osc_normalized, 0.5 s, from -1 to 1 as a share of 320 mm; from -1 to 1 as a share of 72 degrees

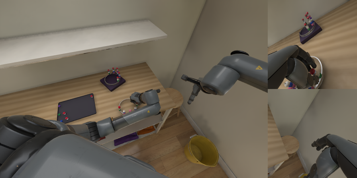R 520 -144 1073, 0 0 -100, 96 -28 0, 96, tips 17 -13 122, 29 106 123, 6 107 125, -18 107 121. L 499 148 850, 1 0 -100, -34 -94 0, 20, tips 16 -29 123, 25 -65 124, 6 -65 124, -13 -40 66. Camera 121 27 1500, 58 23 -78, 36 -93 0

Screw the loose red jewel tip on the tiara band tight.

[0.000, 0.000, 0.000, 0.000, 0.000, 0.000, -1.00, 0.000, 0.000, 0.000, 0.000, 0.000, 0.000, 0.000, 0.000, 0.000, 0.000, 0.000, 0.000, 0.000, 0.005, 0.000, 0.000, 0.000, 0.000, 0.75, 0.000, -0.013, 0.000, 0.000, 0.009, 0.000, 0.000, 0.010, 0.000, 0.000, 0.000, 0.000]
